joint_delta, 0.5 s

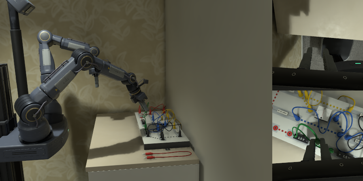R joints -32 60 -5 66 -23 36 15, 636 102 949, 44 22 -87, 45 -90 0, 11. L joints 7 -4 0 109 -21 72 -2, 342 323 1068, 1 0 -100, 0 -100 0, 25. Torso joints 513. Base. Camera 461 -1405 1371, 8 98 -20, 100 -9 -3

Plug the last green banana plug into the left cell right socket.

R372563310640476223715489 B500500500
